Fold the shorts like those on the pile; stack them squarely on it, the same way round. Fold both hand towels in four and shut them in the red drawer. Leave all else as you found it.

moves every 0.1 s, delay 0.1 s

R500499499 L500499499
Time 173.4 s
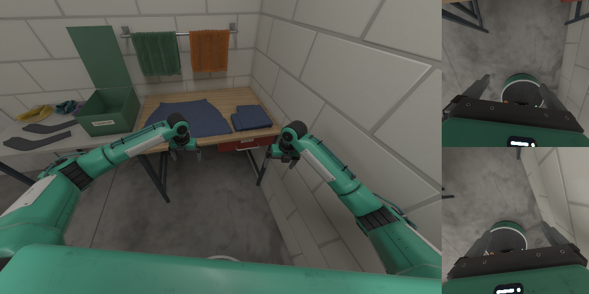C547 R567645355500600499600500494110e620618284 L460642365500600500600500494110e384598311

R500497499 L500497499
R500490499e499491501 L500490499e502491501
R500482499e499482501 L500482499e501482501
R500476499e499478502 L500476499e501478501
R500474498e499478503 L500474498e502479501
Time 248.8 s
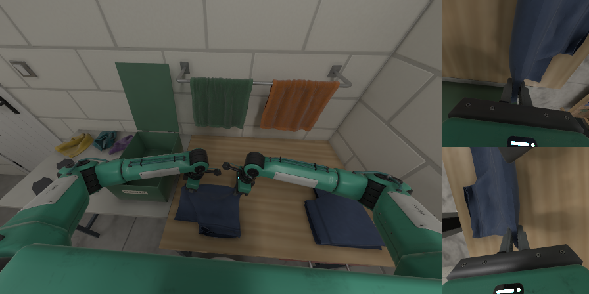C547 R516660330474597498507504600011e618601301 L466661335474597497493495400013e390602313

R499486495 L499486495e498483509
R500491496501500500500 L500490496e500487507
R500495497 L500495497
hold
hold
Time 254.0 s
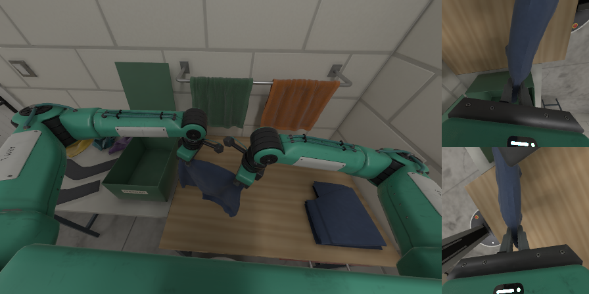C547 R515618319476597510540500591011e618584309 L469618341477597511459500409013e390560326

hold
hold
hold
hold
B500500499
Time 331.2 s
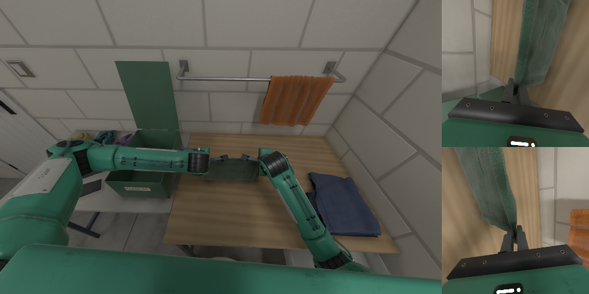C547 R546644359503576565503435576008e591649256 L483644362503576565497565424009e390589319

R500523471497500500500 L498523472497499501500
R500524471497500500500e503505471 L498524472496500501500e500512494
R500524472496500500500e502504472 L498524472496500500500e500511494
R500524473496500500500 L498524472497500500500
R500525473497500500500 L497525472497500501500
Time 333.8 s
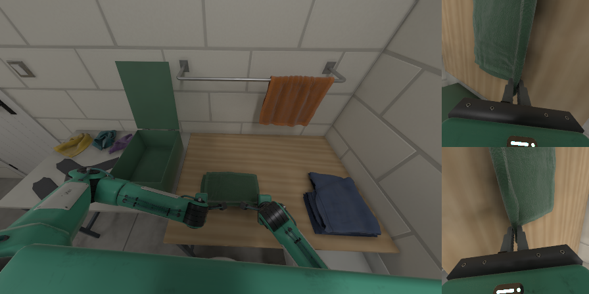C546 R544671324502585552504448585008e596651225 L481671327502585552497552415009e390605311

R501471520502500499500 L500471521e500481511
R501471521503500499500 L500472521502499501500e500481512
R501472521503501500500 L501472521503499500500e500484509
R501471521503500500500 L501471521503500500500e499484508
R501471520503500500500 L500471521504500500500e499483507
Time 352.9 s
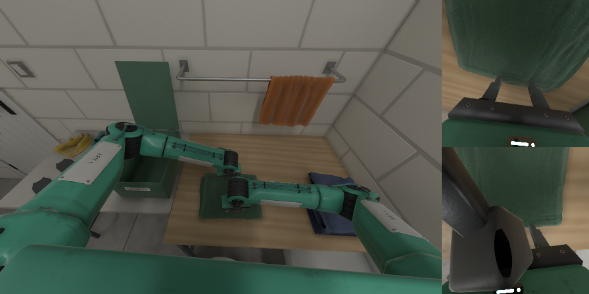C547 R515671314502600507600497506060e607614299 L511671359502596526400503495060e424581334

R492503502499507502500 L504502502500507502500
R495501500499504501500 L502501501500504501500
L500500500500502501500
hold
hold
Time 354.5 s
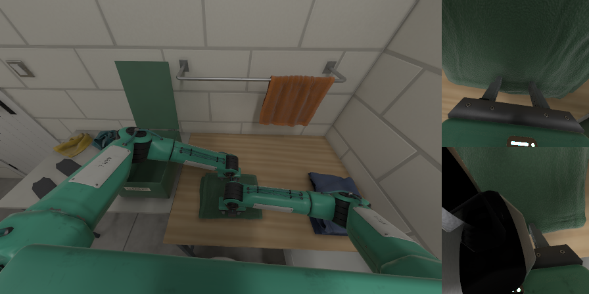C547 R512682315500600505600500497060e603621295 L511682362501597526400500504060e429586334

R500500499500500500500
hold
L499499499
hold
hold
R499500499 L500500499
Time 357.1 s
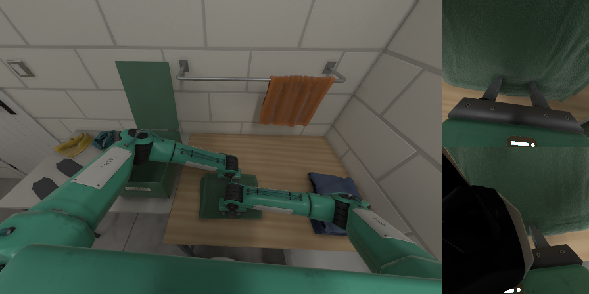C547 R512685316500600506600500496060e603622294 L512684362501597526400500504060e430587334

R500502499500500500490 L499502500500500500490
R500501499500500500490 L500502500500500500490
R500502499500500500490 L500502500500500500490
R500502499500500500490 L499502500501500500490
R500501499500500500490 L499502499501500500490
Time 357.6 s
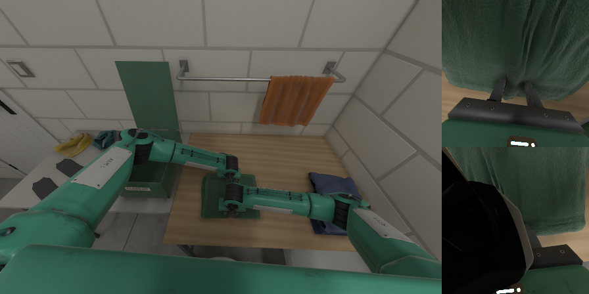C547 R512685316500600506600500496041e603622294 L512684362501597525400500504041e430587334

R500502499500500500490 L499502499500500500490
R500502499500500500490 L500502499500500500490
R500502499500500500490 L500502499500500500490
R500502499500500500490 L499502500500500500490
R500502499500500500492 L499502500500500500490
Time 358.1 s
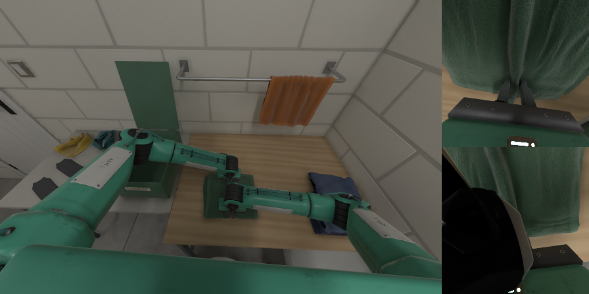C547 R512685316500600506600500496017e603622294 L512684362501597526400500504022e430587334

R500502499500500500492 L499502500500500500492
R500502498500500500493 L500502500500500500492
R500502498500500500493 L500502500500500499494
R500502498500500500494 L499502500500500499494
R500502498499500500494 L499502499500500500494
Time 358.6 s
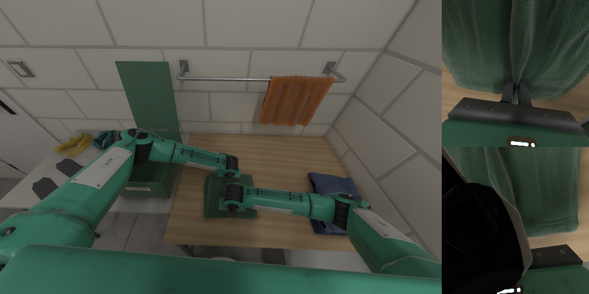C547 R512685316500600506600501496012e603622294 L512684362502597526400501504011e430587334

R500502498499500500494
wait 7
L500503500
hold
L499502500
hold
hold
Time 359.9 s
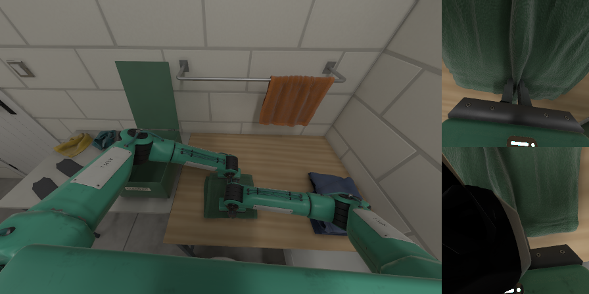C547 R512685316500600506600501496012e603622294 L512684362501597525400500504011e430587334

hold
R500498498 L500498499
R500492498 L500493499
R499485499 L499486500501499500500
R499479499 L499479500
R499473498 L500474499
R500470498500500499500 L500471499
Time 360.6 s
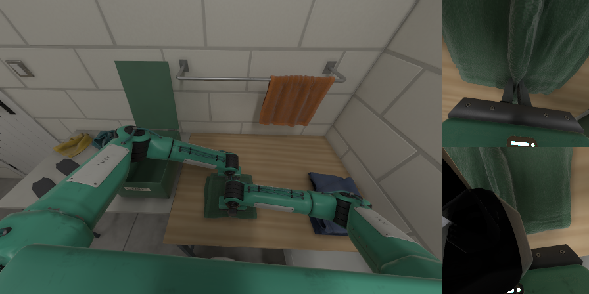C547 R512679315500600505600501496011e604621295 L511678362501597526400500504010e428584334

R500469499500499499500 L500470500
R500468499e500487511 L500470500500499500500
R501466499499498500500e502485512 L499467500500497500500
R503466499499497500500e502486510 L499465500500497500500
R504467498500497500500e503486509 L499466499501497500500
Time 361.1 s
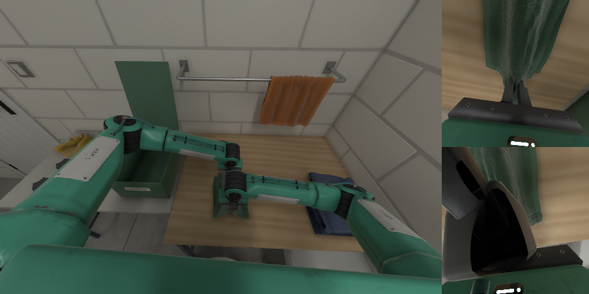C547 R512662315500600505600500498011e604615300 L511662362501597526400500502010e425575336

R505470498500497500500 L499469499501496500500
R506475499500495499500 L499474500500494500500
R507481499500492499500 L500480500500492500500
R508485500500489500500 L499485500500489500500e506490502
R509487501500487500500 L500487499500487500500e507492502
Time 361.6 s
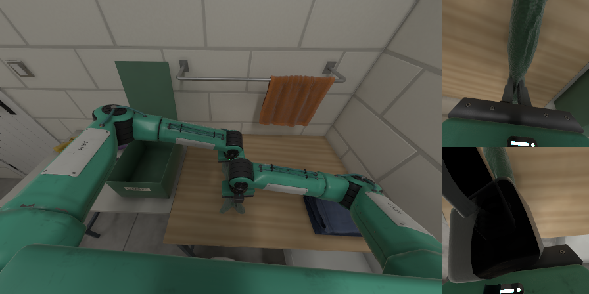C547 R515647315500600505600500507011e607608304 L511647362498596526400500493010e423567337

R511488502499487500500 L501487499501486500500e506497501
R513488503499486500500 L502487498501485500500
R515489504500486500500 L502489498500485500500
R517490506501486500495 L502490498500486500500
R519489508500486500495 L503489498500486500500
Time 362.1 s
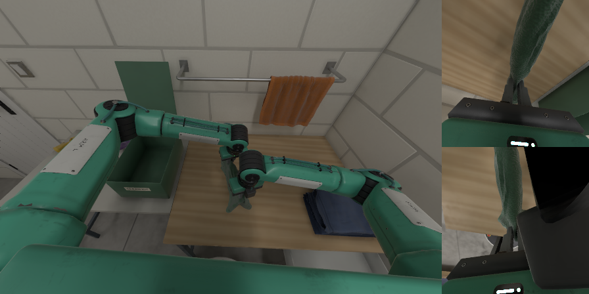C547 R522641317498600505595500533010e614601304 L512641361492596525406500467010e427564337

R519490508500486499495 L504490497500486500500
R521491509500486499500 L504491496500486500500
R523492509500486500500 L504492497500485501500
R525492511500486500500 L505493497500485500500
R526493512501486499500 L506493496501486500500
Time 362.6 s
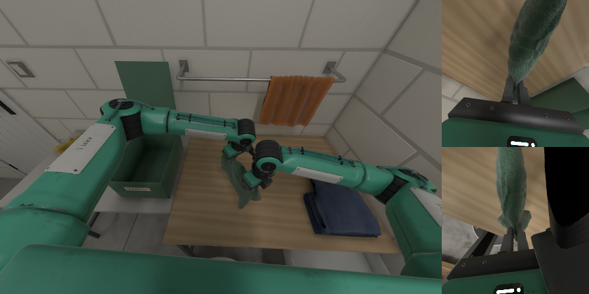C547 R534636323497600504582500557009e625593299 L514636360485596522418500443010e432563338

R528494512500486499500 L506494496501486500500
R529495513500486500500 L507494496500486500500
R530496514500486500500 L507496497500486500500
R531496515501486500500 L507496497500486500500e513500500
R529497513500488499500 L507497496500488500500e513498500
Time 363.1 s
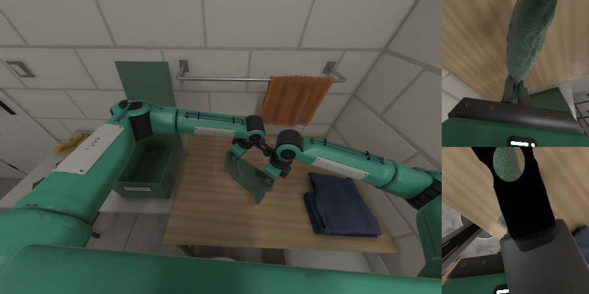C547 R550633331496600503564500577009e637585291 L518633359480596517436500423010e438564338

R525497511500489499500 L505498496500489500500e511500500
R519498509500491500500e509491491 L503499497500491500500e508503500
R513499506500494500500 L501499498500494500500
R507499502 L499499500
hold
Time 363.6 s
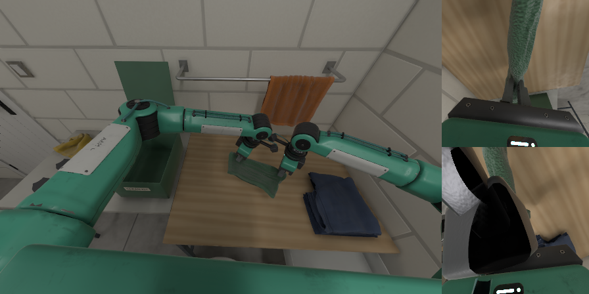C547 R562632337495600503549500587009e643580284 L521632357477597513451500413010e442564338

hold
hold
L497499500
R500499498500500499500
hold
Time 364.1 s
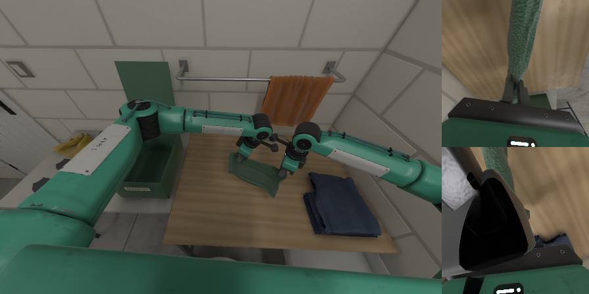C547 R563632337495600503549500587009e643580284 L522632357477597512452500413010e443564338

hold
hold
hold
hold
hold
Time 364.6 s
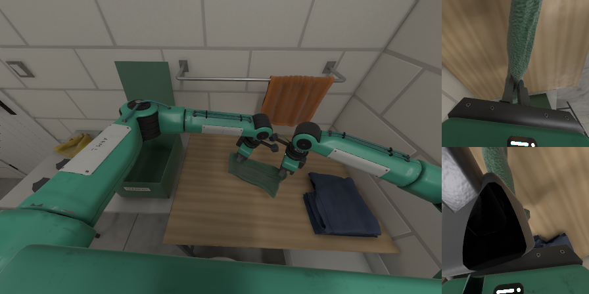C547 R563632337495600503549500587009e643580284 L522632357477597512452500413010e443564338

hold
hold
hold
hold
hold
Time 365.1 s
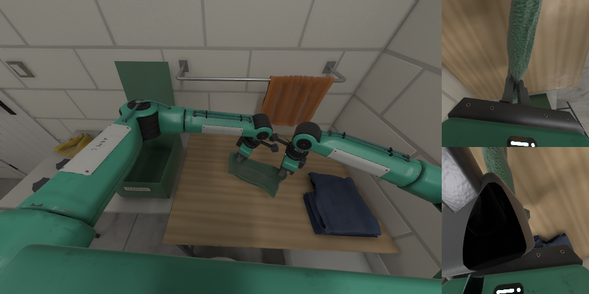C547 R563632337495600503549500587009e643580284 L522632357477597512452500413010e443564338

hold
hold
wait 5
R499500498 L498499500
hold
hold
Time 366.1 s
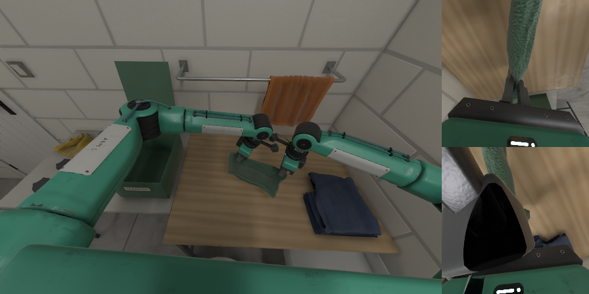C547 R563632338495600503549500587009e643580284 L522632357477597512452500412010e443564338

hold
L497499500
B500500497
B499501488
R500499497500500499500 B499503477
R500499497 B498504465
B497505454
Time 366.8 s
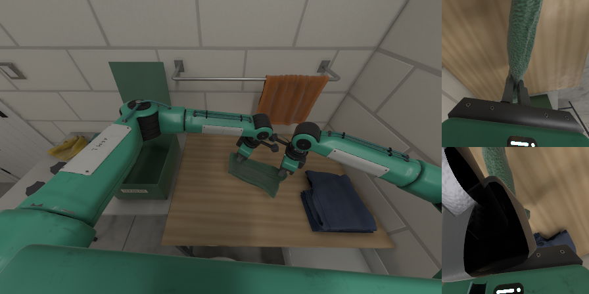C547 R563632337495600503548500588009e644580281 L522632357477597512452500412010e445564339

B497506446
B497507438
B496507433
B496508427
B496508425
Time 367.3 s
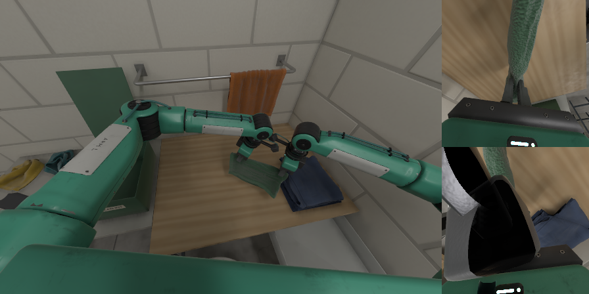C547 R563632337495600503548500588009e643580284 L522632357477597512452500412010e443564338

B496508423
B496508426
B496508429
B497507432
B497506440
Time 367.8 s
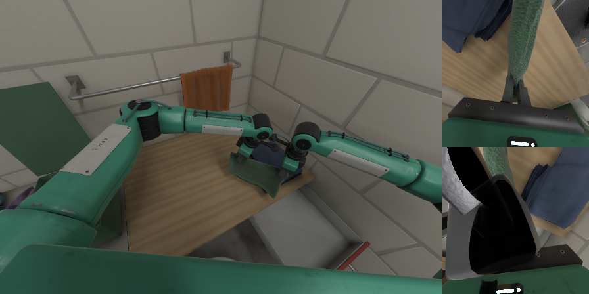C547 R563632337495600503548500588009e643580284 L522632357477597512452500412010e443564338

B497506447
B498505458
B498503468
B499502479
B499501489
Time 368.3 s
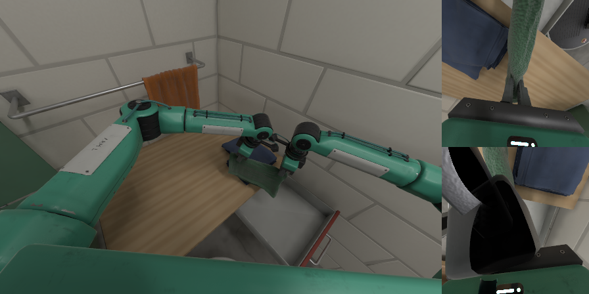C547 R563632338495600503548500588009e643580285 L522632358477597512452500412010e443564338

B501500492
B505498481
B509496464
B512494451
B514492442
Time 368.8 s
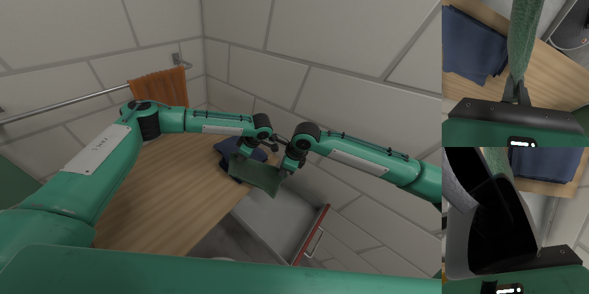C547 R563632338495600503548499588009e646580282 L522632358477597512452500412010e447564340

B516491435
B516491433
B514492437
B512493444
B510494455
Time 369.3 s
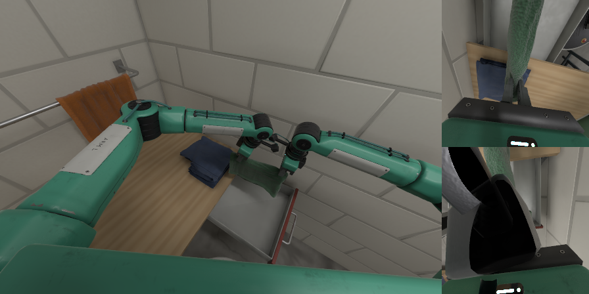C547 R563632337495600503548500588009e645580282 L522632357477597512452500412010e445564339

B507496470
B504498486
hold
hold
hold
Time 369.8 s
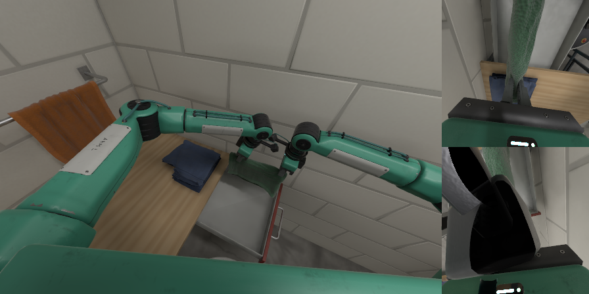C547 R563632337495600503548500588009e643580284 L522632357477597512452500412010e443564338

hold
hold
hold
hold
hold
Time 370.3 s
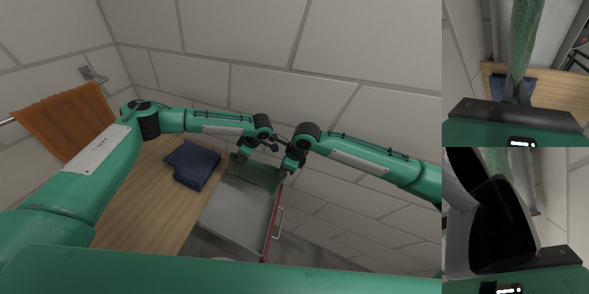C547 R563632338495600503548500588009e643580284 L522632357477597512452500412010e443564338

R499499499500500500500 L499499499500500500500
hold
hold
R499499498
hold
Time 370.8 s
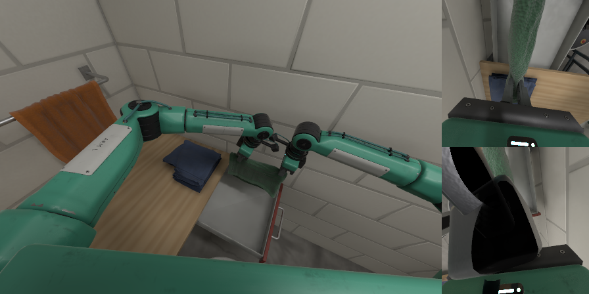C547 R563632338495600503548500588009e643580284 L522632357477597512453500412010e443564338

hold
hold
hold
hold
hold
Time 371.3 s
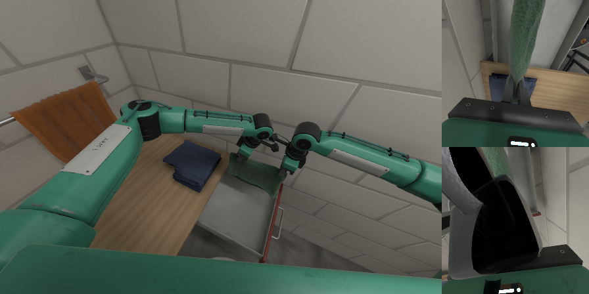C547 R563632338495600503548500588009e643580284 L522632357477597512453500412010e443564338

hold
hold
hold
hold
hold
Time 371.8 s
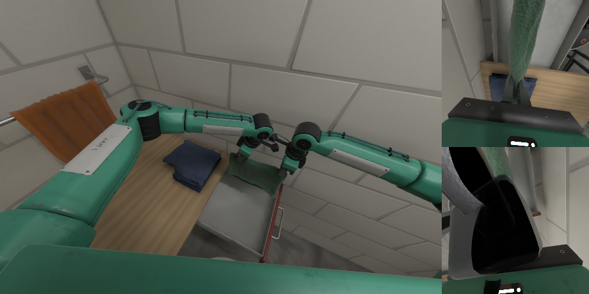C547 R563632338495600503548500588009e643580284 L522632357477597512453500412010e443564338

hold
hold
hold
hold
hold
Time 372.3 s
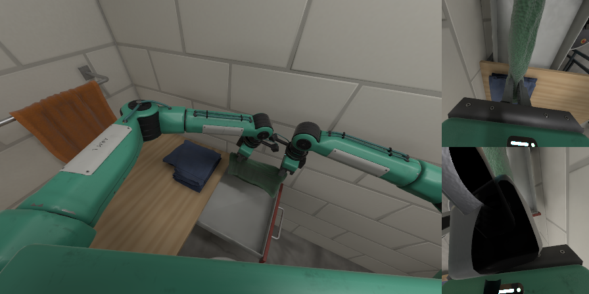C547 R563632338495600503548500588009e643580284 L522632357477597512453500412010e443564338

hold
hold
hold
hold
hold
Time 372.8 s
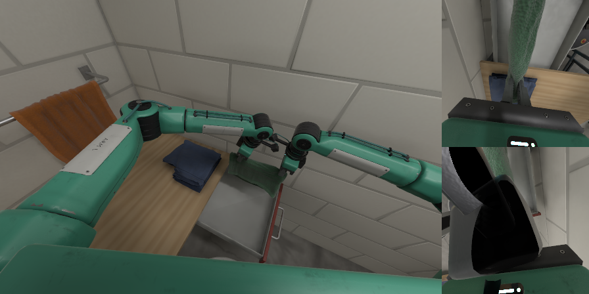C547 R563632338495600503548500588009e643580284 L522632357477597512453500412010e443564338

hold
hold
hold
hold
hold
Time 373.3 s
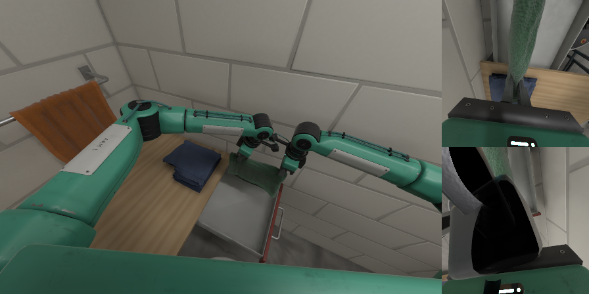C547 R563632338495600503548500588009e643580284 L522632357477597512453500412010e443564338

hold
hold
hold
R499501499 L498501499
R499507499e499509501 L498507499e501509500
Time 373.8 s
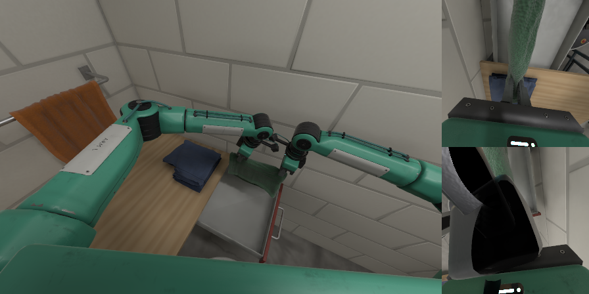C547 R563632338495600503548500588009e643580284 L522632357477597512453500412010e443564338

R499515498e499517501 L498515499e501517500
R499522499e499521501 L499522499e501522500
R500522499e499521501 L499522500e501522500
R499521499e499522501 L498521499e501522500
R499520499e499522501 L498520499e501521500
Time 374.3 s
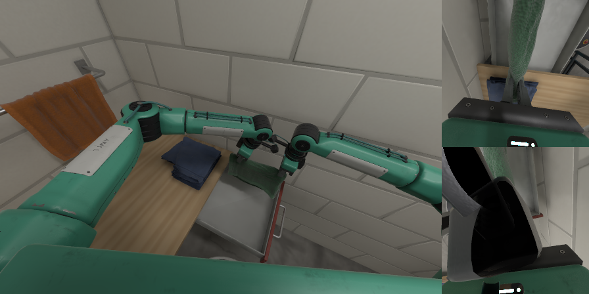C547 R563634338495600503548500588009e643582284 L522634357477597512453500412010e443566338

R499519499e499521501 L498520499e501521500
R500518499e499520501 L499519499e501521500
R500518499e499519501 L499518499e501520500
R499517499e499519501 L499517499e501519500
R499513499e499517502 L498513499e500517500
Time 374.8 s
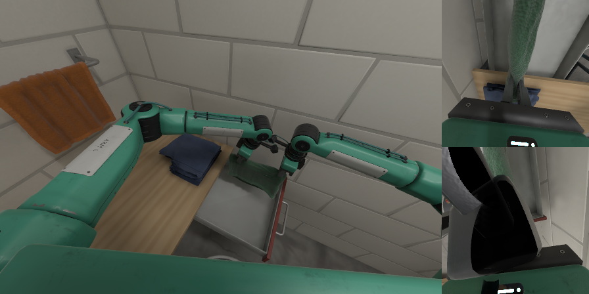C547 R563634338495600503548500588009e643582284 L522634357477597512453500412010e443566338

R499506499e500512502 L498507499e500511500
hold
hold
hold
hold
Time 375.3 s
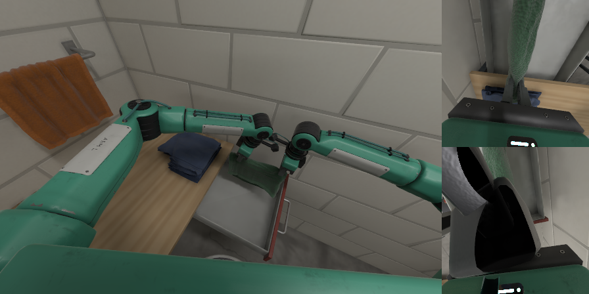C547 R563632338495600503548500588009e643580285 L522632357477597512453500412010e443564338

R500500499
hold
hold
R497499495499500500500 L497499496499500501500
R495499492497500501500 L494499493497500502500
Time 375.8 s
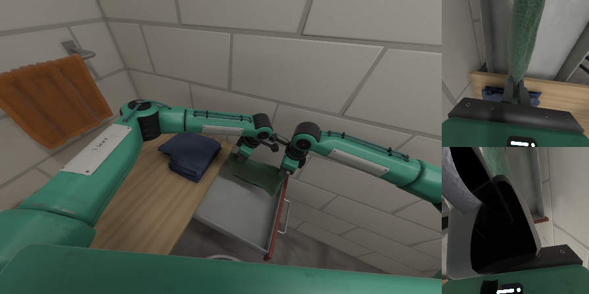C547 R563632338495600503548500588009e643580284 L522632357477597512453500412010e443564338

R493500488494501502500 L492500489495501503500
R491501485493501503500 L490501486493501503500
R489503482491501504500 L488503483491501504500
R488504480489500505500 L486504481490500505500
R488505481489500505500 L487506481489500506500
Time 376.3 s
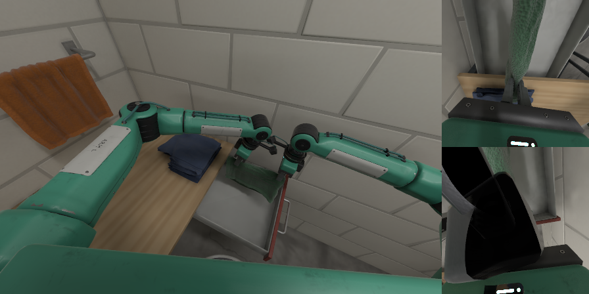C547 R559633331490599492548512587009e643582285 L518633351472596502452488413010e442566338

R488506481489501505500 L487507482489501506500
R490507481489501505500 L488507483489501505500e503501500
R490508481489500505500 L489508482489500505500e504496500
R491510482489500505500 L490509483490500506500e507498500
R492511483489500505500 L490510483490500506500e508500500
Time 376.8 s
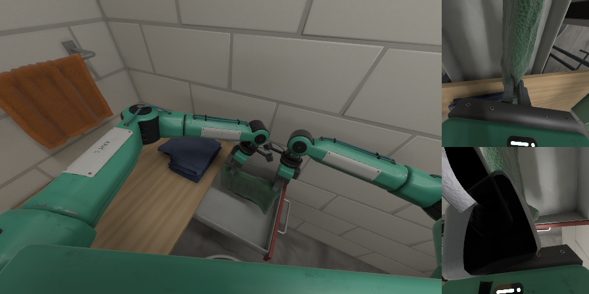C547 R553637321480594473546533582009e641586284 L513637342463591483454466418009e442568338

R492513483489500504500 L491513484490500505500e507503499
R492515485490500504500 L491515486490500505500e506508498
R493517486491500504500 L491517487491500505500e508512498
R495515489492500504500 L493515489492500504500e507514498
R496511491494500503500 L495512491494500503500e504514497
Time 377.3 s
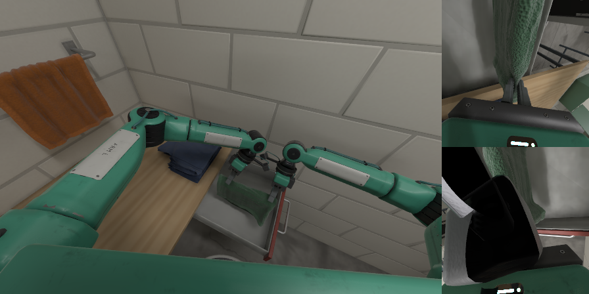C547 R549646313472585455542553573009e640593283 L508646333455582466458447427009e446571337

R497508493496500502500 L495508494496500502500e504510498
R498504496497500501500 L496504496
L498501498
hold
hold
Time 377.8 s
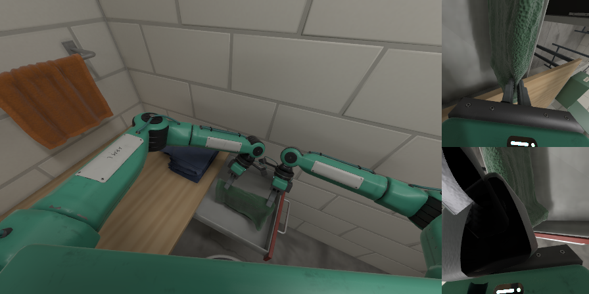C547 R548649311469581450541558570009e639595282 L507649331453580462459442429009e446574337

hold
hold
hold
hold
hold
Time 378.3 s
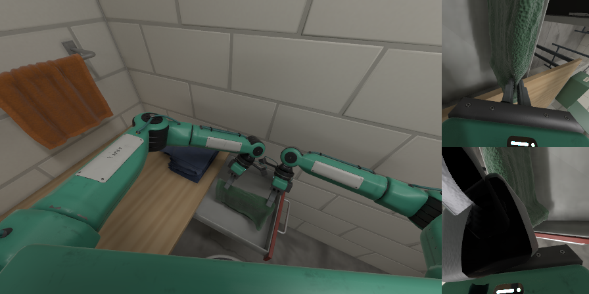C547 R548649311469581450541558570009e639595282 L507649331453580462459442429009e446574337

hold
hold
hold
hold
hold
hold
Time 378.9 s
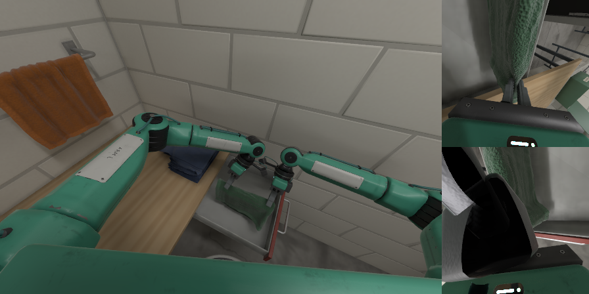C547 R548649311469581450541558570009e639595282 L507649331453580462459442429009e446574337

hold
R500503499 L498503500499500501500
R500506499 L499507500
R501510501498500500500 L500510501499501501500
R501513502 L500513502499501502500
R501514503498499501500 L501515504498500502500
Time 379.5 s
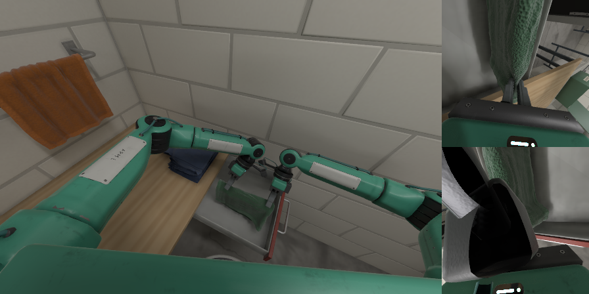C547 R548654312469580449541560569009e638597282 L508653332451578461460440431009e449577336

R503514506498499501500 L502514506498500501500
R505511509 L503511509
R506509511 L504510512
R507508514 L506508514
R508507516501500499500 L507507516501500500500
